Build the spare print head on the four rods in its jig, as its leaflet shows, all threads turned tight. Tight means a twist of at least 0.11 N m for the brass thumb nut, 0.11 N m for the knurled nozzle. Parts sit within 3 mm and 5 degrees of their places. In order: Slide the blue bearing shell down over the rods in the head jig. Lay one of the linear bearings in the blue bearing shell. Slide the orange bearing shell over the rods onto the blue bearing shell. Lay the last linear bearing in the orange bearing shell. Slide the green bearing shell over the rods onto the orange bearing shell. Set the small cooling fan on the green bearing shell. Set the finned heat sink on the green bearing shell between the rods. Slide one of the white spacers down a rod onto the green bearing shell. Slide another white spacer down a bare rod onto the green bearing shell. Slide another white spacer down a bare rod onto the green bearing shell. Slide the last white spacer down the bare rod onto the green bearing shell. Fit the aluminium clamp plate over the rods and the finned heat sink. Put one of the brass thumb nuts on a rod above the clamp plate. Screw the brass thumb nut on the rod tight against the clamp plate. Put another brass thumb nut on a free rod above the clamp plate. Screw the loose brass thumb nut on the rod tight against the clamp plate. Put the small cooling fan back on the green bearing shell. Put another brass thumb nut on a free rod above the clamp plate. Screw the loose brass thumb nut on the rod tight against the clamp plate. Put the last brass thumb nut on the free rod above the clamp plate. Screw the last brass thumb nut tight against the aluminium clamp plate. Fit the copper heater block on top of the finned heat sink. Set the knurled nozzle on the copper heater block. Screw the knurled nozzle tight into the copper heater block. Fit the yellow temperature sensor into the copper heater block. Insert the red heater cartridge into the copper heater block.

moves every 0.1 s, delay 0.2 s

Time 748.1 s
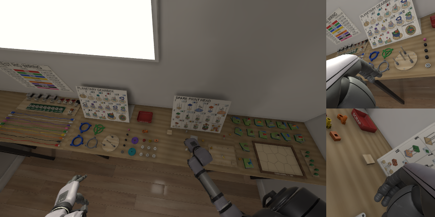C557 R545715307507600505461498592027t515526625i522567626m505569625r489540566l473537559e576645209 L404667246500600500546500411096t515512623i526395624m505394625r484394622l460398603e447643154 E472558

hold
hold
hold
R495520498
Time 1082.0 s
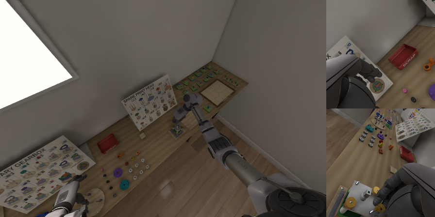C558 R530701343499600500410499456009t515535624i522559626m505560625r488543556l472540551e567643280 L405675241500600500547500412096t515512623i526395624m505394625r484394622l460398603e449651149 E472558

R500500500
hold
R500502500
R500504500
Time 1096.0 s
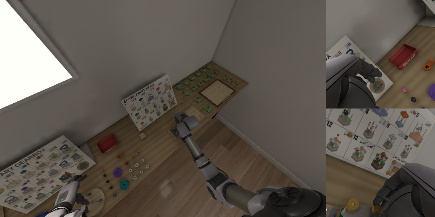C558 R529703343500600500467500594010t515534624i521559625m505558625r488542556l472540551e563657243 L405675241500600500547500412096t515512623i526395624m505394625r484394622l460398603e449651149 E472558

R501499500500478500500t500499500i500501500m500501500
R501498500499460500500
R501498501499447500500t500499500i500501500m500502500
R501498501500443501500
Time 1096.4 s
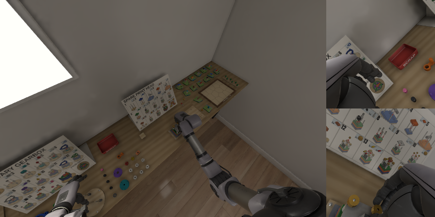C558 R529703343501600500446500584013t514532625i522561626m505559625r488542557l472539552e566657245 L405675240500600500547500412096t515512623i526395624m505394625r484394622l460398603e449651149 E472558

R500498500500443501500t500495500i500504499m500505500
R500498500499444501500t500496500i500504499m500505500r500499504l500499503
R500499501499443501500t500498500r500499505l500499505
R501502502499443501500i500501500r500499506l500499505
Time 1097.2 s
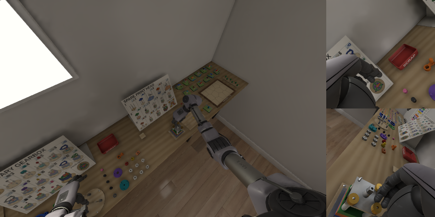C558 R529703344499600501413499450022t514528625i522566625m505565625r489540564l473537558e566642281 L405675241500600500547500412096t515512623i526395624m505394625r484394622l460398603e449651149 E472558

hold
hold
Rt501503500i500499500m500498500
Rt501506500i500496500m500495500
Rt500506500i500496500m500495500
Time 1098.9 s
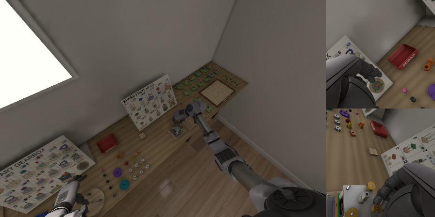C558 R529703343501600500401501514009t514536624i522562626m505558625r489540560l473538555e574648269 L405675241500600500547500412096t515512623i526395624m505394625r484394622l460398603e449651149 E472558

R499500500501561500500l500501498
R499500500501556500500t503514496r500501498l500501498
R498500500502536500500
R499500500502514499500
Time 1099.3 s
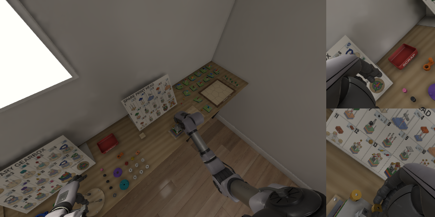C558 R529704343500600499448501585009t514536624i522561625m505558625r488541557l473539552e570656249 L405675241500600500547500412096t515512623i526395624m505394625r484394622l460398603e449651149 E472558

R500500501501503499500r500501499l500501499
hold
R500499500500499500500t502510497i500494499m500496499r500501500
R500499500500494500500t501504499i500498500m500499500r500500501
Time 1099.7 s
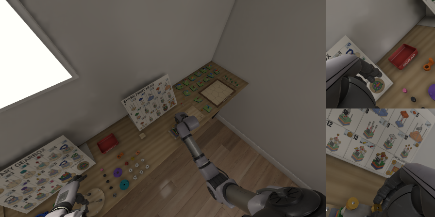C558 R529704343500600501467499595009t515536624i522561625m505558625r488542556l472540551e563657243 L405675241500600500547500412096t515512623i526395624m505394625r484394622l460398603e449651149 E472558

R500499500500486500500t500499500i500500499m500500499r500499501l500499501
R500499500499469500500i500500499m500500499r500499500
R500498501499453500500t500499500i500501500m500501500
R501497501500444500500i500501500
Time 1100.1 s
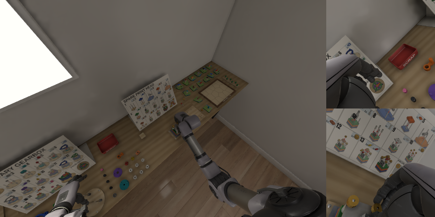C558 R529704343500600501453500588011t515534625i522563625m505559625r488542556l472540551e565657244 L405675241500600500547500412096t515512623i526395624m505394625r484394622l460398603e449651149 E472558

R501498500500442501500t500497500i500502500m500504500
R500499500499443501500t500494500i500504500m500506500r500499503l500499502
R500499500499442501500t500495500m500506500r500499505l500499505
R500500501499442501500i500501500r500499507
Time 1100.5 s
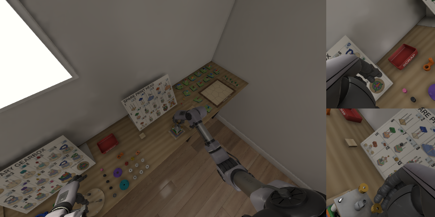C558 R529703343501600501404501528016t515532625i522565625m505562625r488542556l472539552e576652259 L405675241500600500547500412096t515512623i526395624m505394625r484394622l460398603e449651149 E472558

R501502501499447501500i500499500m500501500r500499506l500499505
R500501501499467500500i500498500m500499500r500500504
R500500499499488500500i500498500r500500502
Rr500500501l500500501
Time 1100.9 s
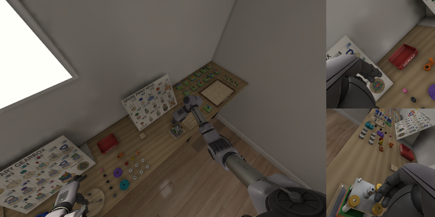C558 R529703344499600501412499453023t515528625i522567625m505566625r489540564l473538558e567643279 L405675241500600500547500412096t515512623i526395624m505394625r484394622l460398603e449651149 E472558

Rr500500501
Rt500503500i500499500m500498500
Rt500506500i500495500m500495500
Rt500506500m500495500
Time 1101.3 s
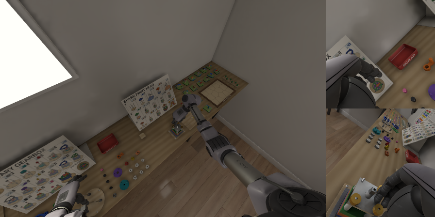C558 R529703343499600500414499449022t515528625i522565625m505565625r489540566l473537559e564641282 L405675241500600500547500412096t515512623i526395624m505394625r484394622l460398603e449651149 E472558

Rt500506500i500495500m500495500
Ri499495500m500501500
Rt501504498i500498499m500498499
Rt501509497i500496498m500495498r500500498l500500498
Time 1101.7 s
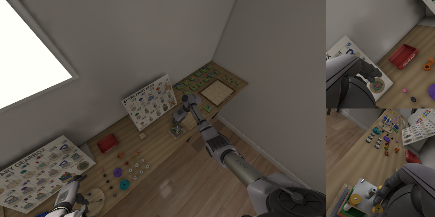C558 R529703343499600500414499449012t515534625i522561626m505561626r489540566l473537559e564641282 L405675241500600500547500412096t515512623i526395624m505394625r484394622l460398603e449651149 E472558

Rt501510497r500500497
R500500501500504500500t501509497r500500497l500500497
R500500500500524499500t501510497i500495499m500495498r500500497
R499499499500547499500r500500497l500500498
R500499498500558500500r500500497l500500498
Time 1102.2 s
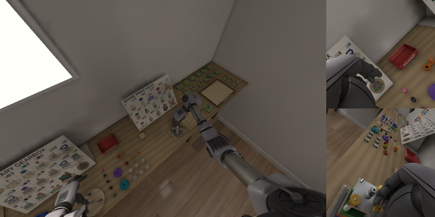C558 R529703343499600500413499450010t515535624i522560625m505560625r489540563l473538557e565642281 L405675241500600500547500412096t515512623i526395624m505394625r484394622l460398603e449651149 E472558

R500499499501561501500t501511496i500494498m500494497r500501497l500500498
R499499500501560501500t501513496i500494498m500493497r500501497l500501498
R499499500501560500500l500501498
R499500501501560500500r500501498l500501498
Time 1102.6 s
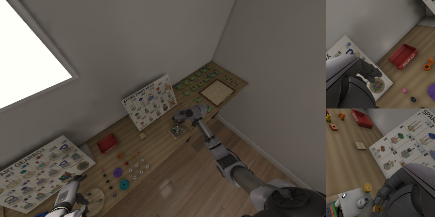C558 R529703343501600500407501536010t515535624i522560625m505560625r488541559l473538554e576651263 L405675241500600500547500412096t515512623i526395624m505394625r484394622l460398603e449651149 E472558

R499501500501556500500t502513496
R499500500501537499500
R500500500501514499500r500501499l500501499
hold
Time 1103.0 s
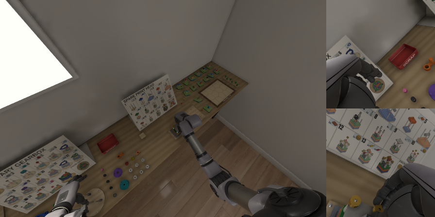C558 R529704343499600499462500593009t514536624i522560625m505560625r488542556l473539552e566657245 L405675241500600500547500412096t515512623i526395624m505394625r484394622l460398603e449651149 E472558

hold
hold
R500500500500494500500t501507498i500497499m500496499
R500500500500486500500t500501500i500499500m500499500
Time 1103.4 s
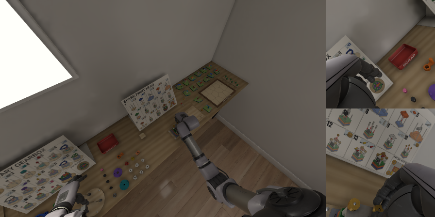C558 R529704343500600500467500594009t515535624i522560625m505560625r488543556l472540551e563657243 L405675241500600500547500412096t515512623i526395624m505394625r484394622l460398603e449651149 E472558

R501499501500469500500t500499500i500501500m500501500
R501498501500453500500
R502498501500445500500t499500500i500501500m500501500
R501498501500443500500t499500500i500501500m500502500
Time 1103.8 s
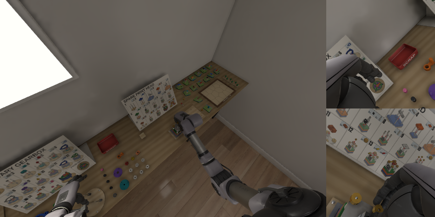C558 R529704343501600500438500579013t515533625i522561626m505561625r488543556l472540551e568656247 L405675241500600500547500412096t515512623i526395624m505394625r484394622l460398603e449651149 E472558

R500498501499443501500t500496500i500504500m500505500
R500498500499443501500t500496499i500504499m500504499
R500500501499443501500i500502500m500501500
R500502501499445501500t500498500r500498504l500499504
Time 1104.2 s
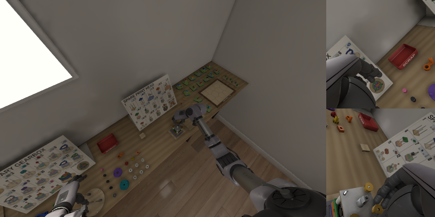C558 R529703343501600501400501508018t515531625i522564626m505565625r488543556l472540551e576650264 L405675241500600500547500412096t515512623i526395624m505394625r484394622l460398603e449651149 E472558

R499501501499467501500r500497506
R500500500499487500500r500497507l500499505
Rr500499506l500499504
Rl500499504
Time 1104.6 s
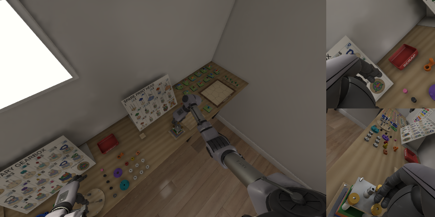C558 R529704344499600501414500449022t514528624i522565626m505565625r489540560l473539555e565642281 L405675241500600500547500412096t515512623i526395624m505394625r484394622l460398603e449651149 E472558

Rr500501502
hold
Rt501504500i500496500m500496500r500500501
Rt501506500i499494500m500495500
Ri499494500m500495500
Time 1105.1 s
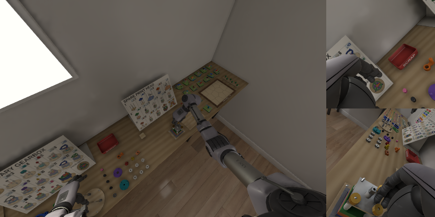C558 R529704344500600500414500449022t514528624i522565626m505565625r489540565l473538559e564641282 L405675241500600500547500412096t515512623i526395624m505394625r484394622l460398603e449651149 E472558

Rt500505500m500495500
Rt500501499m500499499
R500500500t500506498i500495498m500498498r500500499
Rt501511496i499493497m500496497r500500497l500500498
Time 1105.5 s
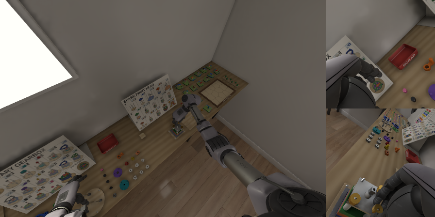C558 R529704344499600500414500449012t515533625i522561626m505560625r489540566l473538559e564641282 L405675241500600500547500412096t515512623i526395624m505394625r484394622l460398603e449651149 E472558

Rt501512496i499493497m500495498
R500499500500513500500r500500497l500500497
R499498499500536500500r500500497
R500499498500554500500t502511497i499493498m500494498r500500497l500500498
R500499499500560500500t502512496i499493498r500500497l500500498
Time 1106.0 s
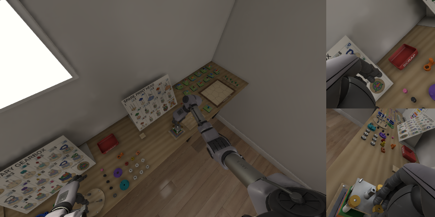C558 R529704344500600500408500461010t515534624i522560625m505560625r489540562l473538556e566642280 L405675241500600500547500412096t515512623i526395624m505394625r484394622l460398603e449651149 E472558

R499498500501561500500m500493497r500501497l500500498
R499498500501561500500r500501497l500501498
R499499500501561500500l500501498
R500500501501561500500
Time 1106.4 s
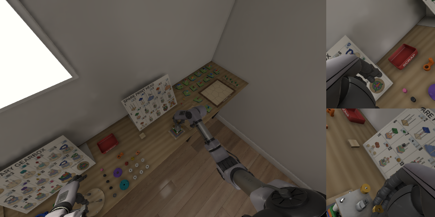C558 R529703343501600500411501545010t515535624i522559625m505560625r488541558l473538554e576652260 L405675241500600500547500412096t515512623i526395624m505394625r484394622l460398603e449651149 E472558

R499500500502548500500r500501499l500501498
R499500500502523499500
hold
hold
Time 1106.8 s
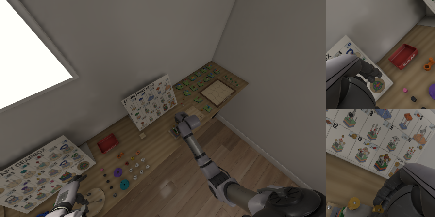C558 R529704343500600500466500594009t515535624i521559625m505559625r488542556l472539552e565657244 L405675240500600500547500412096t515512623i526395624m505394625r484394622l460398603e449651149 E472558

hold
hold
hold
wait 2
R500499501500494500500t501506499i500497499m500497499
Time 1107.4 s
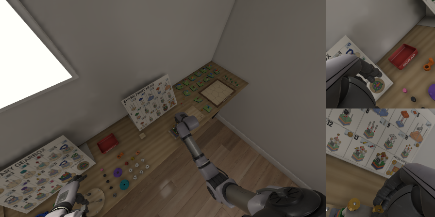C558 R529704343501600500467500594010t515535624i521559625m505559625r488542556l472539551e563657243 L405675241500600500547500412096t515512623i526395624m505394625r484394622l460398603e449651149 E472558

R500499501500486500500t500501500i500499500m500499500
R501498501500469500500t500499500i500501500m500501500
R501497501499452500500
R502497501499445500500i500501500m500502500
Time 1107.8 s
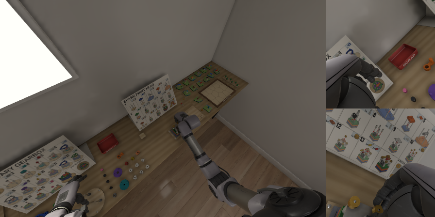C558 R529704343501600500453500588012t515533624i522560626m505560625r488542556l472539551e565657245 L405675240500600500547500412096t515512623i526395624m505394625r484394622l460398603e449651149 E472558

R501498501500442501500t500500499i500501500
R500499500499443501500t500497500i500503500m500504500
R500499500499442501500t500496500
R501500501499443501500t500497500i500503500r500499502l500500501
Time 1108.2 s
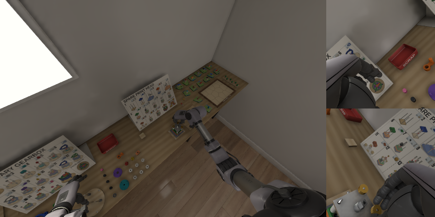C558 R529703343501600501404501528015t515532624i522562626m505562625r488542556l472539551e576652259 L405675240500600500547500412096t515512623i526395624m505394625r484394622l460398603e449651149 E472558

R501502501499448501500t500499500r500499505l500499504
R500501500499467501500r500499505l500499504
R500500499499487500500r500499506l500499505
R501501498r500499505l500499505
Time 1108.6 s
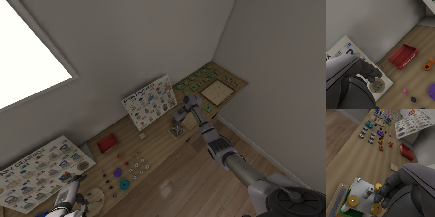C558 R529703344499600501412500453021t515529624i522565626m505565625r488541560l473539554e567643279 L405675241500600500547500412096t515512623i526395624m505394625r484394622l460398603e449651149 E472558

hold
hold
hold
Rr500500501
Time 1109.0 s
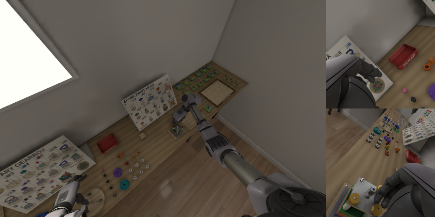C558 R529703344499600501415500448021t515529624i522565626m505565625r489540566l473538559e564641282 L405675241500600500547500412096t515512623i526395624m505394625r484394622l460398603e449651149 E472558

hold
R500501499
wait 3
Rt500502501i500495500m500496500
Rt500504501i499494500m500495500
Rt500505500i499493499m500495500
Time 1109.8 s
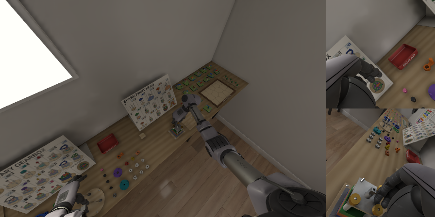C558 R529704343499600501415500448021t515529624i522565626m505565625r489540566l473538559e564641282 L405675241500600500547500412096t515512623i526395624m505394625r484394622l460398603e449651149 E472558

Rt500506500i499493500m500495500
Rt500502500i500498500m500499500
Rt501507498i500496499m500498499r500500499
Rt501512496i500494497m500496497r500500497l500500498
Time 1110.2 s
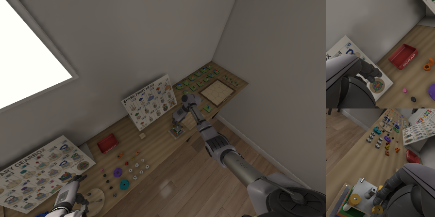C558 R529704343499600501415500448012t515532625i522559626m505560626r489540566l473538559e564641282 L405675241500600500547500412096t515512623i526395624m505394625r484394622l460398603e449651149 E472558

Rt502515495i499492497m500494497
R500499500500514500500r500500497l500500497
R499498500500537500500r500500497
R500499498500554500500t502513496r500500497l500500498
R500498499500560500500r500500497l500500498
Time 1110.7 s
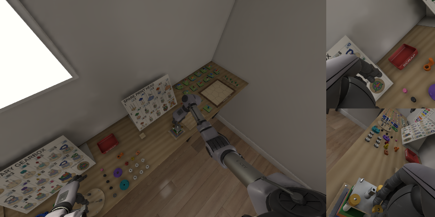C558 R529704344500600501411500454010t515534624i522559626m505559625r489540563l473538557e565642280 L405675241500600500547500412096t515512623i526395624m505394625r484394622l460398603e449651149 E472558

R499498500500561500500
R499498500501561501500i499491497r500501497l500501498
R499499500502562500500
R499500500502561500500
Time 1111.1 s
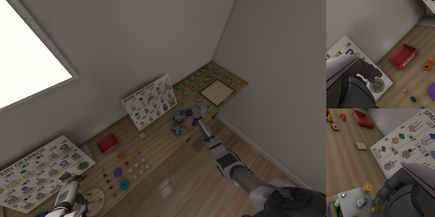C558 R529703343501600499406501534010t514534624i522559626m505559625r489540559l473538554e576652261 L405675241500600500547500412096t515512623i526395624m505394625r484394622l460398603e449651149 E472558

R499500500502548500500r500501499l500501498
R499499500501523500500
R500500501501507499500
Rr500501499l500501499
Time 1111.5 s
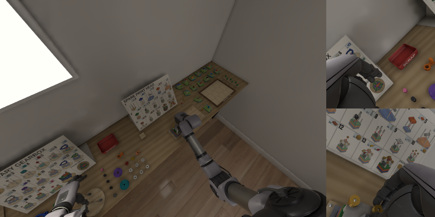C558 R529704343500600500462500592010t514534624i522559626m505559625r488541557l473539553e565657244 L405675240500600500547500412096t515512623i526395624m505394625r484394622l460398603e449651149 E472558

hold
R500499500
R500499500500497500500t501507498i500496498m500498499
R500499500500491500500t500499500i500499500m500499500
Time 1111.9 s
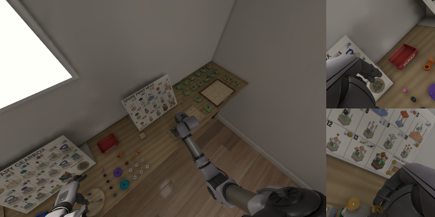C558 R529704343500600501467499595010t514534624i522559626m505559625r488542556l472540551e563657243 L405675241500600500547500412096t515512623i526395624m505394625r484394622l460398603e449651149 E472558

R501499501499478500500i500501500m500501500
R501498501499460500500
R501497501500447500500t500499500i500501500m500501500
R501497501500443501500i500501500m500502500
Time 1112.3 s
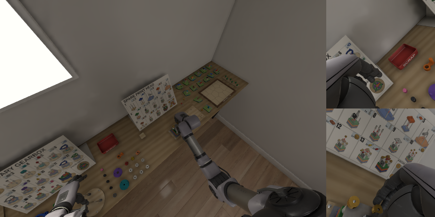C558 R529704343500600501458500591012t515533625i522560626m505559625r488542556l472540551e566657245 L405675241500600500547500412096t515512623i526395624m505394625r484394622l460398603e449651149 E472558

R500498501499443501500t500495500i500504500m500505500r500499501l500499501
R500498501499443501500t500496500i500505499r500499505l500499504
R500499501499444501500i500503499r500498506l500499504
R501502501499444501500r500498506l500499505
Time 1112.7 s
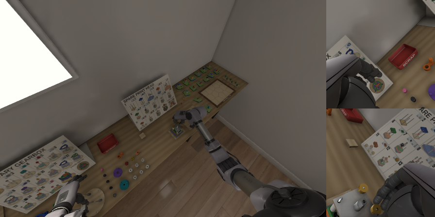C558 R529703343501600501404501527017t514531625i522563626m505562625r488542556l472540551e576651262 L405675241500600500547500412096t515512623i526395624m505394625r484394622l460398603e449651149 E472558

R500502500499456501500t501500500i500499500r500499505l500499504
R499501500499477500500l500499504
Rr500500502
R501500499t500501500
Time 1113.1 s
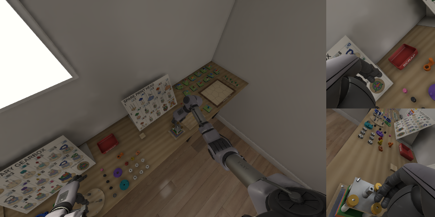C558 R529703344499600501412499453022t515528625i522566625m505565625r489540564l473538557e565642281 L405675241500600500547500412096t515512623i526395624m505394625r484394622l460398603e449651149 E472558

Rr500500501
R500500500
Rt500504500i500497500m500497500
Rt500506500i500495500m500496500
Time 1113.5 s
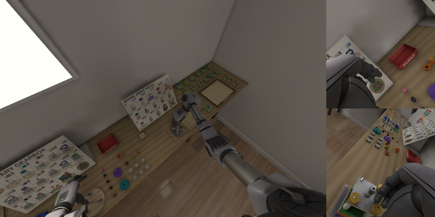C558 R529703344500600500414500448021t515529625i522565625m505565625r489540566l473538559e564641282 L405675241500600500547500412096t515512623i526395624m505394625r484394622l460398603e449651149 E472558

Rt500506500i500495500m500496500
Rt500505500i500500499m500495500
Rt500500499m500495500
Rt500503499i500497500m500500499
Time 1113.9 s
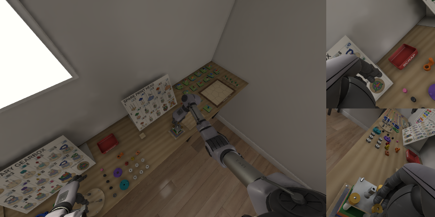C558 R529704344500600500414500448013t515533625i522562626m505561625r489540566l473538559e564641282 L405675241500600500547500412096t515512623i526395624m505394625r484394622l460398603e449651149 E472558

Rt500508497i500494499m500498498r500500499l500500499
Rt501512497i499493499m500497498r500500497l500500497
R500500500500513500500
R499499499501537500500r500500497l500500498
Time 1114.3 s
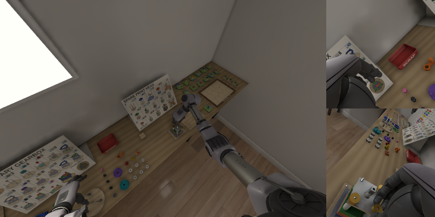C558 R529704344500600500414500448011t515534624i522562625m505560625r489540565l473538559e564641282 L405675241500600500547500412096t515512623i526395624m505394625r484394622l460398603e449651149 E472558

R500499497500554500500m500495498r500500497l500500498
R500499498500561500500t502511496i499493497r500500497l500500498
R499499500501560501500t503513496m500495498r500500497l500500498
R498499500501561501500t503514496i499493498m500495498r500501497l500501498
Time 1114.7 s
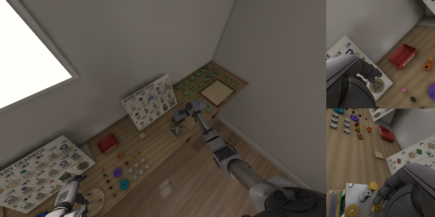C558 R529703343501600500400501503010t514535624i522561626m505559625r489540561l473538555e573647271 L405675240500600500547500412096t515512623i526395624m505394625r484394622l460398603e449651149 E472558

R499499500501560500500r500501497l500501498
R499500500501561500500i499492498l500501498
R499500500502547500500r500501498l500501498
R499500500502524500500
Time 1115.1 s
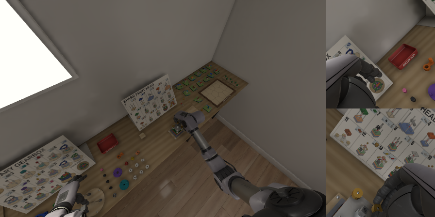C558 R529703343500600499439501579009t514536624i522561626m505559625r488541557l473539553e572655251 L405675241500600500547500412096t515512623i526395624m505394625r484394622l460398603e449651149 E472558

R500500500501507499500
R500500500t504513495r500501500l500501499
hold
hold
